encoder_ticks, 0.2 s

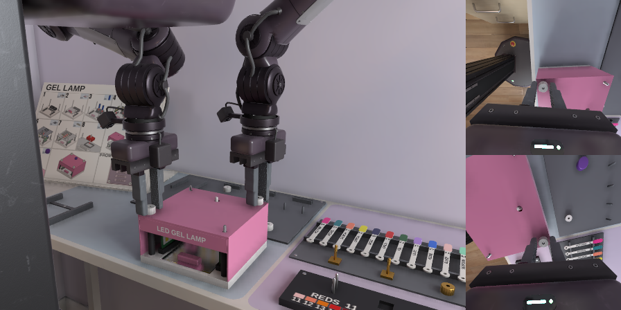R joints 90 -1 -127 94 -53 -3 -86, 366 24 104, 0 0 -100, 100 0 0, 26. L joints 52 48 -101 129 -72 -45 80, 208 144 104, 0 -2 -100, 100 7 0, 26. Torso joints 861. Base. Camera -205 -376 375, 75 61 -27, 63 -78 1
3067,2039,601,3117,1446,2014,1072,26,2636,2597,897,3520,1232,1539,2954,26,861,0,0,2048

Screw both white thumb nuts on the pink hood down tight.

3068,2029,587,3110,1459,2018,746,26,2597,2601,931,3512,1225,1520,3266,26,865,0,0,2048
